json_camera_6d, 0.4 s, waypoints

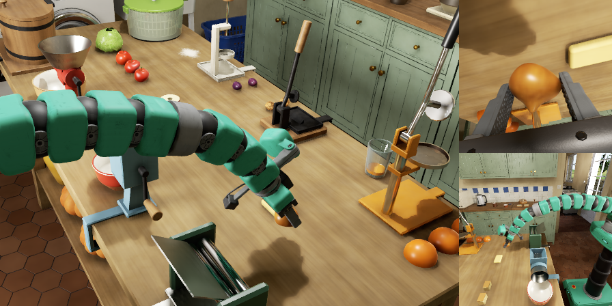R 129 135 1134, 43 58 69, -49 -49 72, 56. Camera 808, 4 -84 -55
{"arm": {"position": [0.129, 0.135, 1.134], "rotation": [-0.757, 0.649, -0.076, -0.495, -0.493, 0.716], "gripper": 0.056}}

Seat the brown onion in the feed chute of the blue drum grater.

{"arm": {"position": [0.059, 0.017, 1.080], "rotation": [-0.612, 0.748, -0.257, -0.726, -0.403, 0.558], "gripper": 0.046}}
